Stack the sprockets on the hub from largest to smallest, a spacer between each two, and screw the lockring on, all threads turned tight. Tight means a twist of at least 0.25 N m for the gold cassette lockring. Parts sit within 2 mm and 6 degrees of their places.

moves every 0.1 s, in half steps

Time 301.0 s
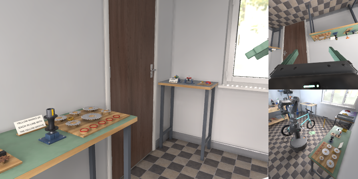C511 R604503422440558555430495428110e593454310

R499500502
R499500504501496498500
R499498512503492495500
R498496521506486487500
R495494528509478482500
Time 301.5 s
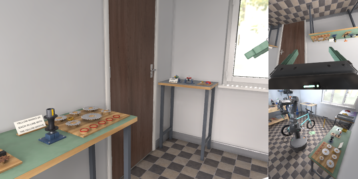C511 R604503425439560552437503423110e596452312

R492496533512472482500
R491496535512472482500
R491496535512472482500
R488496535512472482500
R487498534514472483500
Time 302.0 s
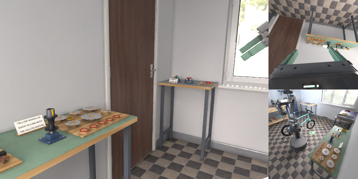C511 R601502434437566542462522410110e606446321

R483500532514472483500
R480500533514472483500
R479500534516470484500
R479502532516470484500
R477502530516472484500
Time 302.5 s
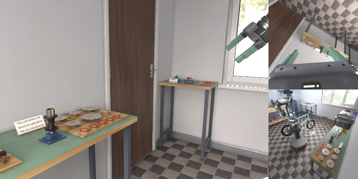C511 R596502443438570534493539408110e613442332

R475504527516472484500
R473504525514472486500
R473504525514470486500
R472504524514470486500
R470504523516472487500
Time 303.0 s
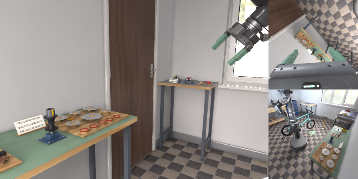C511 R588503450439575527524550417110e616440342

R469504520516472487500
R469504518516470487500
R467504517516470487500
R467504514518470488500
R469504510518470488500
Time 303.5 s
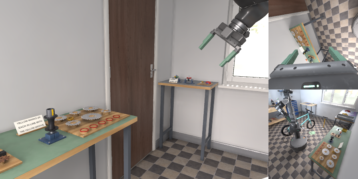C511 R579504455442578523552557437110e617439349

R470504509518470488500
R468504508515472488500
R468504505517472490500
R468504505517470490500
R469502503518470488500
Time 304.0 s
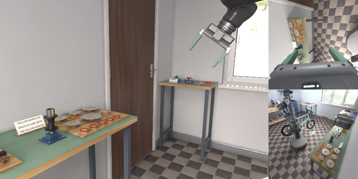C511 R571506456445581519573558464110e617439354

R470502502518470488500
R471502497518470491500
R472502495518470491500
R473500494517470490500
R472500491517470490500
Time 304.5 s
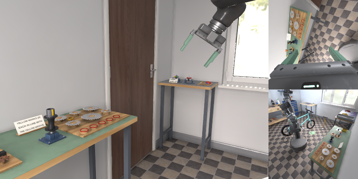C511 R563506456448584518585553497110e617439357

R472500491518470491500
R475498490518470491500
R476498489518470491500
R477498487517470492500
R478498485517470492500
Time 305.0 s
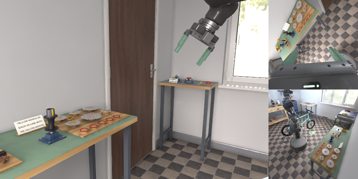C511 R556506453450585518585543531110e617439357

R480498484518472491500
R480496484518470491500
R482496483518470491500
R482496483517470492500
R483494482519470493500
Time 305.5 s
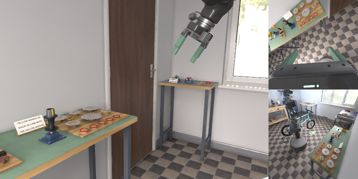C511 R550505448452586519575528560110e619439355

R483494482520470492500
R485494480518470491500
R486494481517470492500
R488494482519470493500
R487494479517472492500
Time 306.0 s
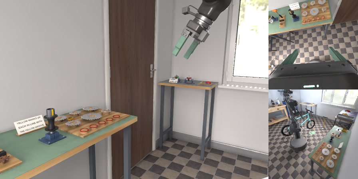C511 R546503443453586521555510583110e622439353

R489494481517474492500
R492496487513480495500
R494498491509486497500
hold
R499498497500498500500
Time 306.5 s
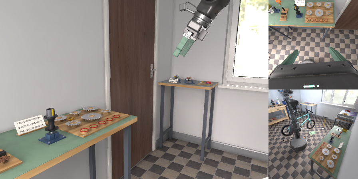C511 R544503440454586522543500590110e624439352

hold
R500500500500500500500
hold
B502502500
B508506500
B516513500
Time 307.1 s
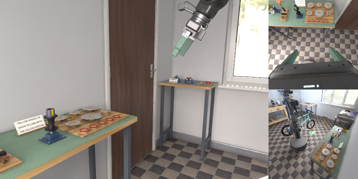C511 R543502441453586522543500590110e623439352

B524519500
B531525500
B538529500
B543533501
B547537501
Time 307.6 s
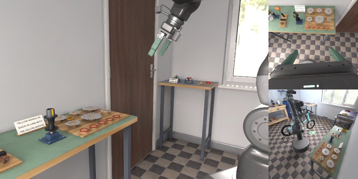C511 R520503454453586522543500590110e603439364

B550540500
B552541500
B552541500
B551541500
B550539501
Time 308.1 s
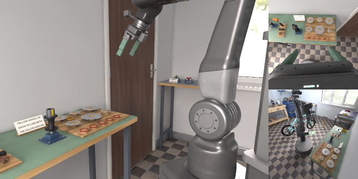C511 R488503472454586522543500590110e571439382

B547537501
B543534500
B537530500
B531524500
B524519500
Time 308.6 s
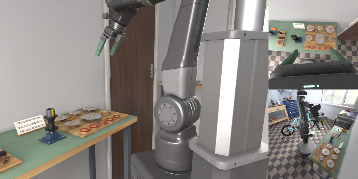C511 R465503485454586522543500590110e547439396

R506498499 B517513500
B509507500
hold
hold
hold
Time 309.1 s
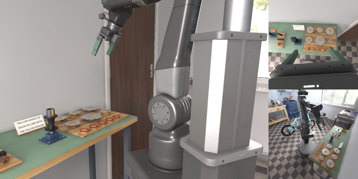C511 R462503487453586522543500590110e542439399

hold
hold
R500502500
R500510500e500510500
R500522500e500524500
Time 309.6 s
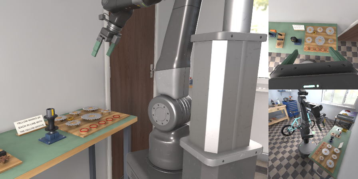C511 R462504487454586522543500590110e542440399

R500532500e500536500
R500540500e500540500
R503550499e500540500
R503550499e500540500
R500542500e500540500
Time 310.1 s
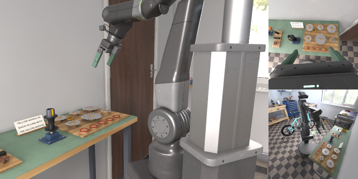C511 R462517487454586522543500590110e541451399

R500538500e500540500
R500540500e500540500
R500538500e500540500
R500538500e500540500
R500540500e500540500
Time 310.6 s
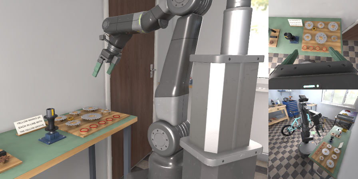C511 R462528487454586522543500590110e541462399

R500538500e500540500
R500538500e500540500
R502538501e500540500
R502540501e500540500
R500540500e500540500
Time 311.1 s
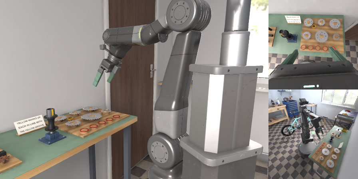C511 R462539487453586522543500590110e541473399

R500538500e500540500
R500538500e500540500
R500538500e500540500
R500532500e501540498
R500520500e501532498
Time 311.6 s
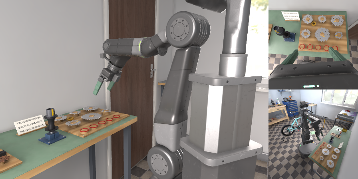C511 R462549488453586522543500590110e541484399

R501508498e501516498
hold
hold
hold
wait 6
R497506508494502501460
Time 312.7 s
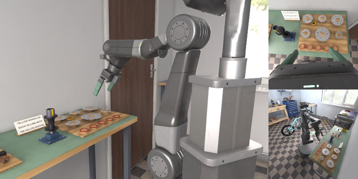C511 R462549487454586522543500590110e542486399

R494512516487506501460
R492522526478510500460
R489528534471512500500
R488530540467514502460
R488530540466514504460
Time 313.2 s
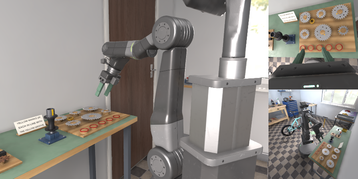C511 R459555495454589507551520584051e531485411

R489530541468514505473
R493530543468512505500
R494530544467512507500
R498530547468512508500
R501530549469512510500
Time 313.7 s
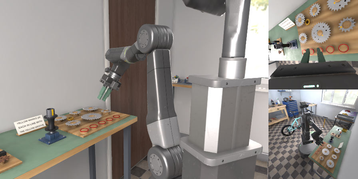C511 R457563507449585485559547566024e519489431

R503530550469510510500
R506528552468510512500
R510528553468510512500
R515532553469510513500
R514536551473508515500
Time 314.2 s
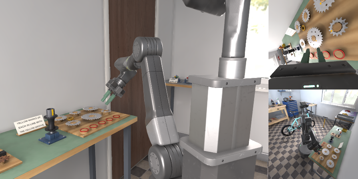C511 R459572522438571467557570543024e515498455

R504544534477506513500
R492550516484504509500
R484542502492504504500
R487528494
R493512493
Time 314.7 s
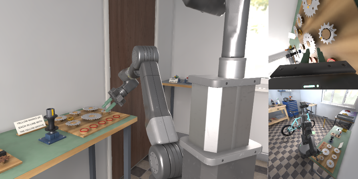C511 R457583527432562460553579530024e514505467

hold
hold
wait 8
R501498496
hold
hold
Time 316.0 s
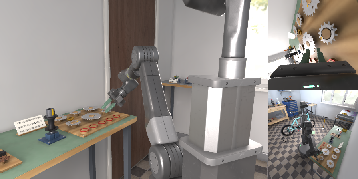C511 R457584526432562461554579531024e513505467

hold
R490508493
R480518487
R477522484
R477520487
R480518487
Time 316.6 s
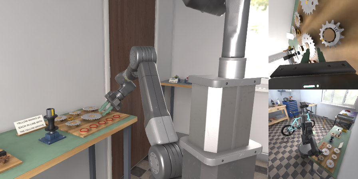C511 R452588523432562461554579531024e511505467

R483514489
R493506493
hold
hold
R501498498502498501476
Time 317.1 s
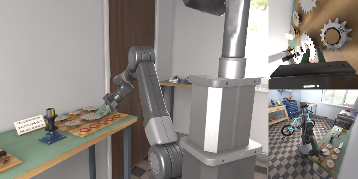C511 R450590522432562461553579531024e510505467

hold
R498500499500500500500
hold
hold
R501504498
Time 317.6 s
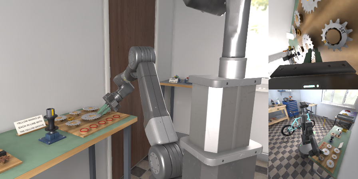C511 R450589522431560460552580531011e510506467

hold
hold
R501504498500500500500
R503500499498500503500
R503494499496500507500
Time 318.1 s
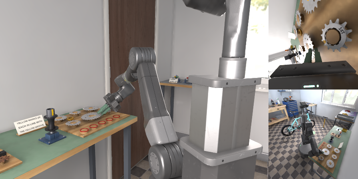C511 R450589522429556458548583529009e511506468

R501488498494500508500
R499486497493500510500
R499484497492500512500
R498482496494500513500
R498480496494502513500
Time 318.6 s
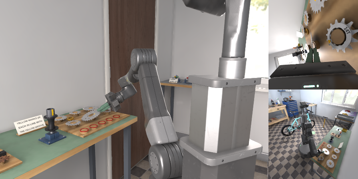C511 R449584522422542454536591522001e512508471

R499474497496502507500
R499462497
R491446492502500501500
R481440485503502502500
R463440475506506506500
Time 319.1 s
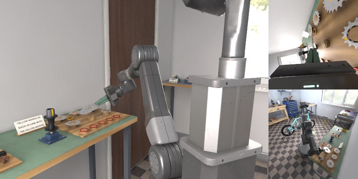C511 R446572520420540456534592521001e513504466

R445444463505510511500
R434446451505512513500
R431446441505514513500
R434446437505514513500
R438448434505516513500
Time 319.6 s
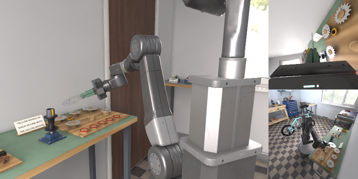C511 R428557505411532469526594523001e513495449

R443452428503518514500
R449456422500518514500
R455460417498520513500
R463466412495520511500
R474478406492522509500
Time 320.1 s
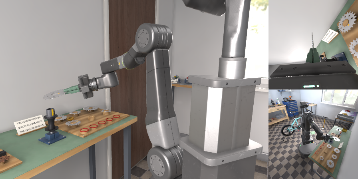C511 R415547483403522486519597517001e519488427

R485492403490526508500
R503506403488526504500
R515520409484524502500
R522532428487520498500
R523536448491516496500
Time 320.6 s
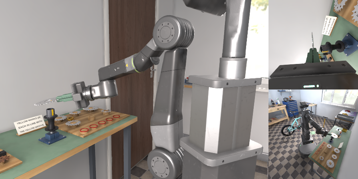C511 R417552459402520506520598501001e533485408

R515532471494510498500
R507526490
R501516498
hold
hold
hold
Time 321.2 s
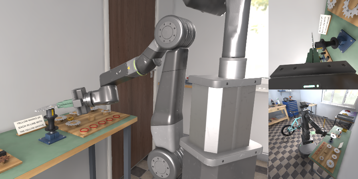C511 R418557457403521509521598498001e534485407

hold
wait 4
R498504499
R498508496
R499508497
R503506499
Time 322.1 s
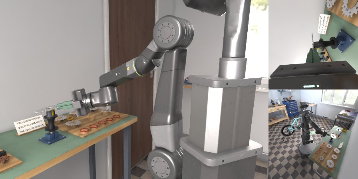C511 R418559456403521509521598498001e533485408

R504504501
R507500500
R511500498
R513500499
R509506497500498507500
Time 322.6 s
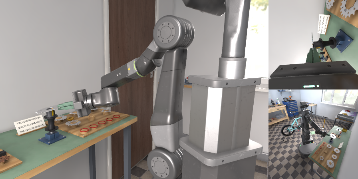C511 R419559456402519509519598498001e533485408

R510508499502498516500
R509508501500496517500
R509510501502492516500
R507510500502494516500
R503508499502500516500
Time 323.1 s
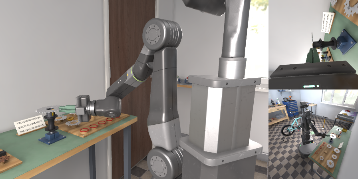C511 R420561456400502505502600500001e525486416

R502506497502508511500
R502504497501512503500
R502500497500510500500
R501500498500504500500
R500500500500498500500
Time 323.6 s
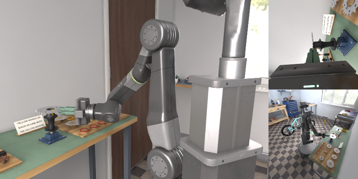C511 R419562456401500512500600500001e523486418

R501500503500494500500
R501500503500494500500
hold
hold
R500510500
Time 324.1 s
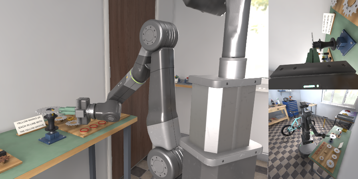C511 R419563456400500508500600500001e522486419

R500520500
R500524500
R498522499500500500519
R498514499
hold
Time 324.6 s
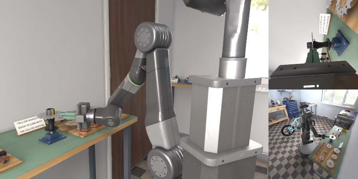C511 R419568456400500509500600500001e518487424

hold
hold
hold
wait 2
R521500497
R540500498503500499533
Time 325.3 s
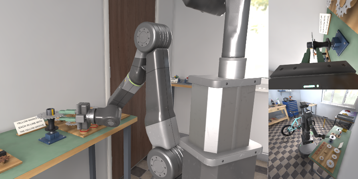C511 R421568456400500509500600500020e519487423

R543502500511496491500
R534506503519490482500
R523508508523488477500
R512510511524488475500
R508510510526488476500
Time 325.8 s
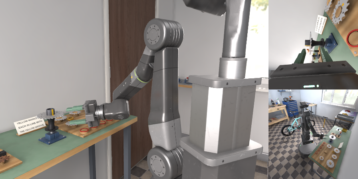C511 R429570457401515501515597518053e526486416

R508508510526488476500
R509510511526488476500
R509510511526488476500
R509510511526490476500
R509508511526490476500
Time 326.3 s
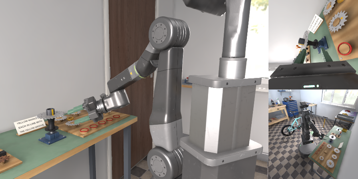C511 R431573460407537497532584543053e530485411

R509508511526488476500
R508510513527488475500
R510510514527488475500
R511508512524488475500
R511508512524488475500
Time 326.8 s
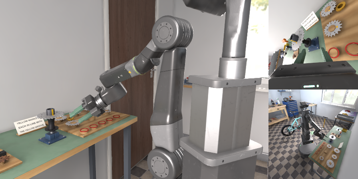C511 R434575464419558498543562566053e532485409

R513510513526488476500
R512508515526488476500
R512508515526488476500
R512508515526490476500
R512508515526490476500
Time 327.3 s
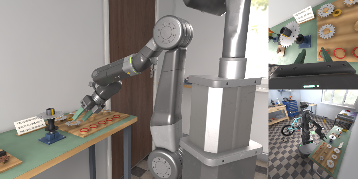C511 R437578468434575506545534583053e532485408

R512508515526488476500
R513510516526488476500
R514516514524488478500
R511522512522490481500
R506526509514494486500
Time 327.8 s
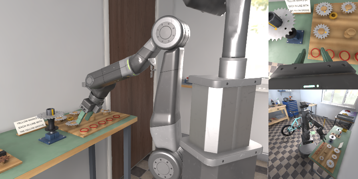C511 R440581472449584518539504592053e530485409

R504526505507498493500
R502516501
hold
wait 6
R502500501
hold
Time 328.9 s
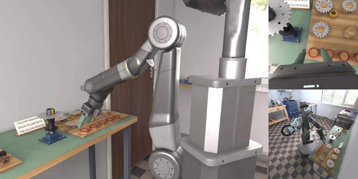C511 R440585473452585520538500592053e528485410

R502500501
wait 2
R500508500
R500516500
R502520501
R502520501
